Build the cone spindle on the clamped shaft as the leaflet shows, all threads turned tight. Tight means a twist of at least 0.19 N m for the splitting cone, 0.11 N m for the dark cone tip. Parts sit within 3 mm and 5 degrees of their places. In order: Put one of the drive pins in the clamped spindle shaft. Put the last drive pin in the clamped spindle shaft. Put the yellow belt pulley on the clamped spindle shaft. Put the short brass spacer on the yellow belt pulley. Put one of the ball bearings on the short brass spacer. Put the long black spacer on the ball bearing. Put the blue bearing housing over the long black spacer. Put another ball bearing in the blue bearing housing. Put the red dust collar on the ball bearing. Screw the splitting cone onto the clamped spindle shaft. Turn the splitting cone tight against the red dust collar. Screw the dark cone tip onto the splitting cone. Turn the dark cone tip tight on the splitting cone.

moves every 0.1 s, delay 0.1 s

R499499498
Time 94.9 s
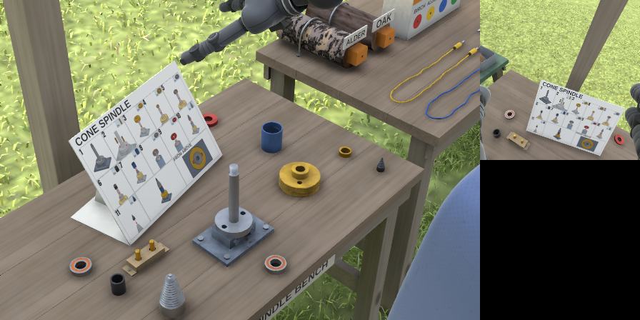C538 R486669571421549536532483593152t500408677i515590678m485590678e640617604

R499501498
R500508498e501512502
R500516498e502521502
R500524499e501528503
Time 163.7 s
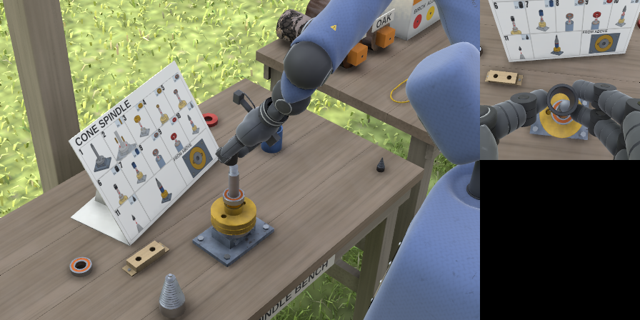C538 R499753581454581537563501577023t500477676i515522677m485523678e601632619

hold
hold
hold
hold
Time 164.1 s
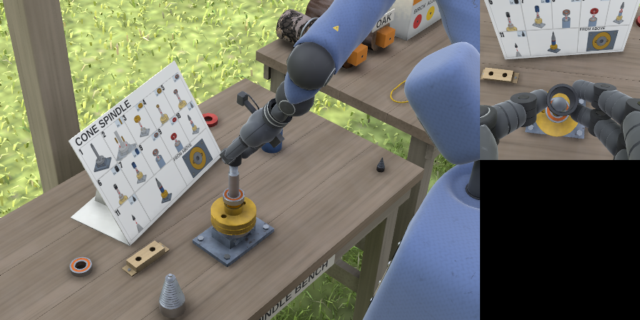C538 R500754582455581537564500577023t500477676i515522677m485523678e601632620

hold
hold
R499499498
hold
hold
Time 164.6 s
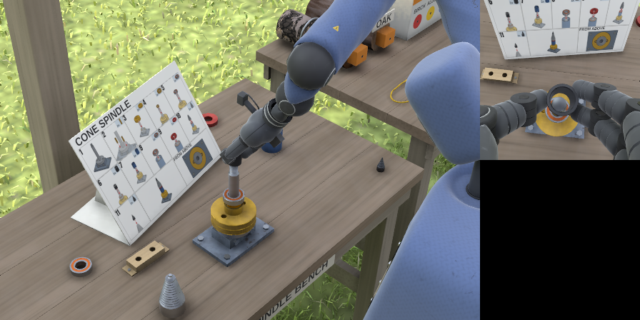C538 R500754582455581537564500577023t500477676i515522677m485523678e601632620

hold
R499501498499500497500
R497505499498500494500
R497510499499500495500
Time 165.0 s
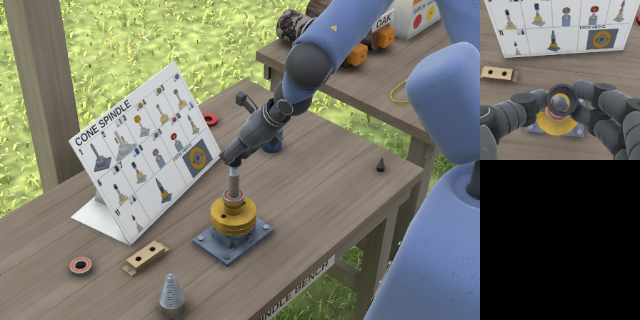C538 R499755581458583536564499577023t500477676i515522677m485523678e599633620

R498514499499500497500
R500514498
R501511499500500500500
R501509498e495506503
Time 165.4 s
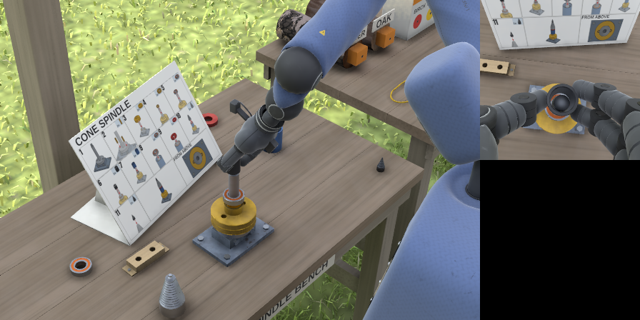C538 R498761582461585535564498577023t500477676i515522677m485523678e596635621

R500511498e494507503
R500518498e491513506
R500527499e487520508
R500529499t500523490m500479492
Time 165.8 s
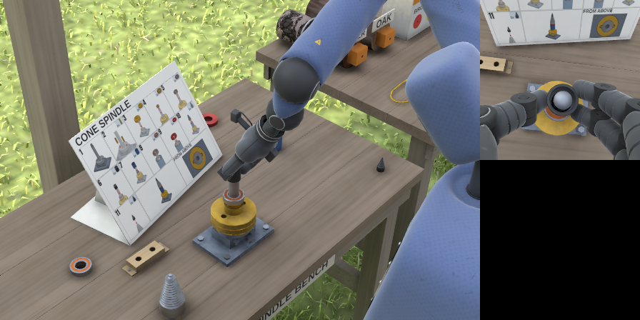C538 R499768582460585535564498577023t500477676i515522677m485523678e592638621

R500526498
R500518498
R500511498
hold
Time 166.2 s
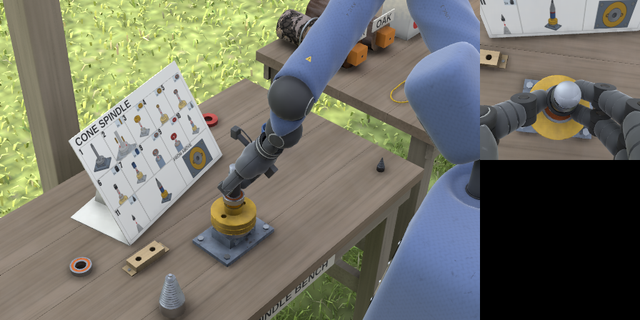C538 R499778582460585535564498577023t500477676i515522677m485523678e586646624

hold
Rt500517493i500486495m500484494
R499498499t500506498i500495498m500494498
Rt500499500i500501500m500501500
R500497499t500498500i500502500m500502500
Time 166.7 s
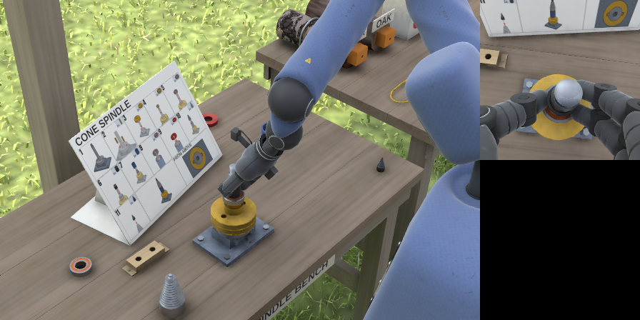C538 R499778582460585535564498577024t500476676i515523677m485524678e586646624

Rt500497500i500503500m500503500
Rt500497500
R500498498i500502500m500502500
Ri500502500
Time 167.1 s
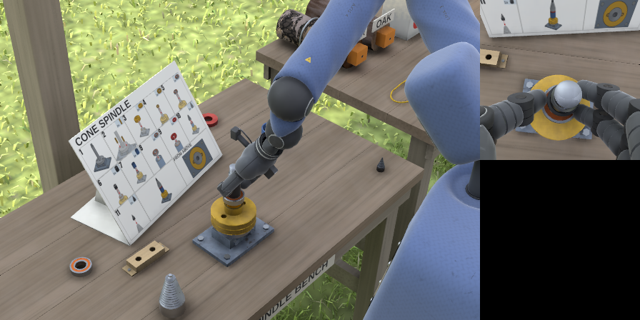C538 R499778582460585535564498577031t500473676i515526678m485527678e586646624

Rt500498500m500502500
Ri500502500
R500492499
R500479499t500499501
R501464500t500490501i500509500m500509500e523479495
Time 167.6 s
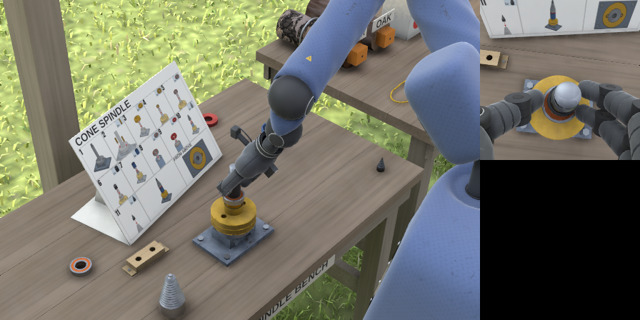C538 R499776582460585535564498577036t500471676i515529678m485529678e587645624

R502452502500501500500t500484500i500515500m500515500e531473492
R506456514500503500500t500486500
R512472533500504501500i500508500
R517490548501505501500e552514521
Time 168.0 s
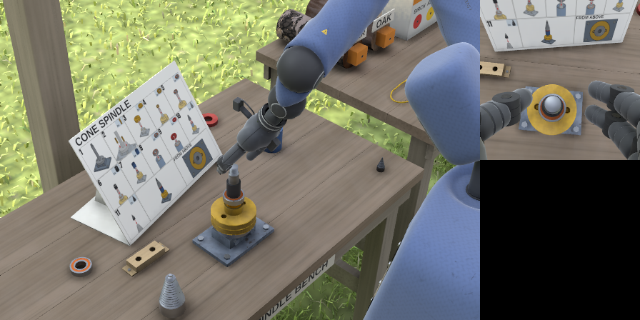C538 R500759586461585536565498576064t500456676i515542678m485542678e598636621

R519503553501505501500e548521521
R519510551501505501500e544525520
R519514548501505501500e542529520
R519516548501505501500e540530518
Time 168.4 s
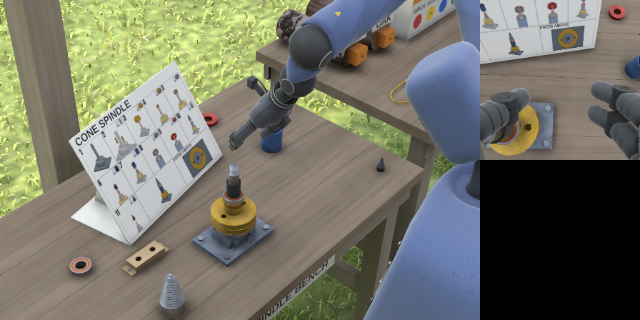C538 R508761608462584539571499571067t500454677i515544678m485544678e619643630

R519518550501506501500
R519520550502506501500
R518521549502505501500e537542517
R517522547501505501500e537549517
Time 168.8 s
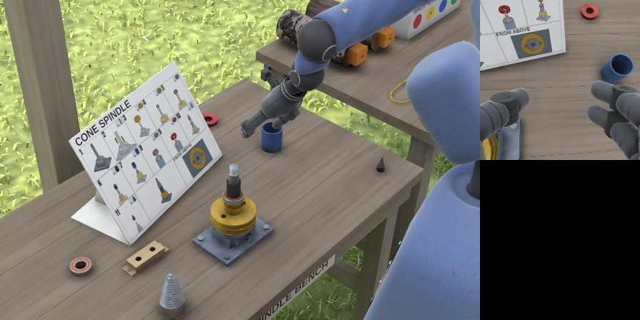C538 R516769630464583543576499565067t500454677i515544678m485544678e634655637

R517523547501505501500e535542512
R517525548502505501500e531534508
R516524546502505502500e527529505
R515526543501505502500e523527504
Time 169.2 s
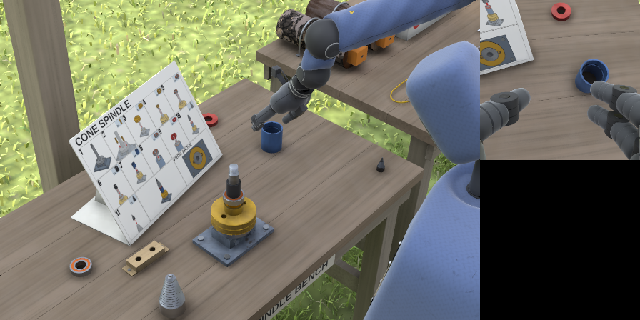C538 R524781654467582547581499559067t500454677i515544678m485544678e650674642

R513527541501505501500
R509525533501504501500
R504518521501503501500e510526504
R501510510e507525504
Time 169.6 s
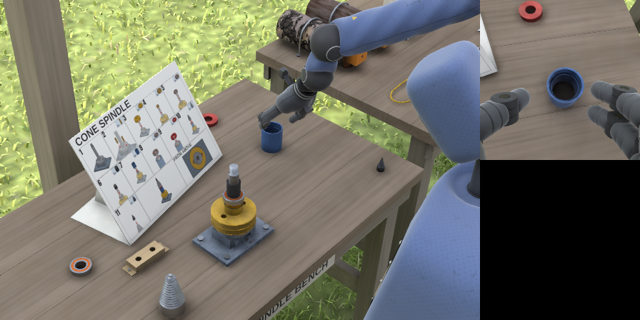C538 R528792668469582549584500554067t500454677i515544678m485544678e656683644

hold
hold
hold
R499498499501500500500
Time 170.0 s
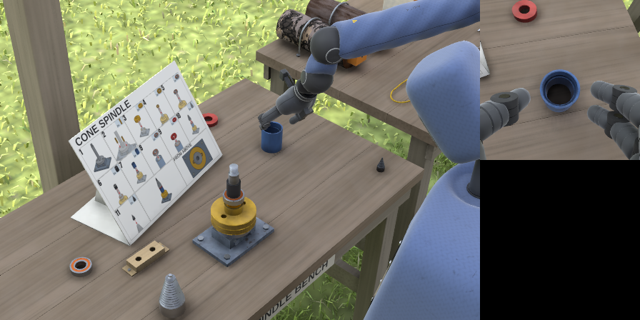C538 R528793669469581549584500553067t500454677i515544678m485544678e656686644

hold
hold
R498506501
R497515504
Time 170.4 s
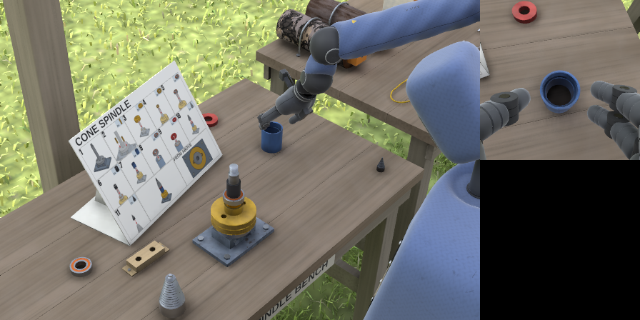C538 R528793670469581550585500553067t500454677i515544678m485544678e656686644

R496521506
R495523507
R495521506
R496519505t500504500i500496500m500496500
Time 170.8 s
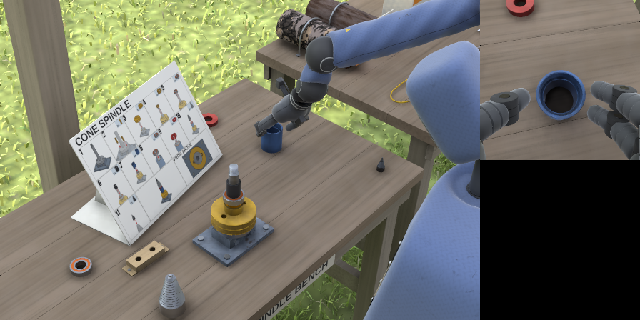C538 R525804673469581550585499553067t500454677i515544678m485544678e652691646

R498514504i500497500m500497500e501515502
R498509502t500512498i500491499m500491499
R499504500t500503500i500498500m500498500
Rt500511498i500491499m500491499
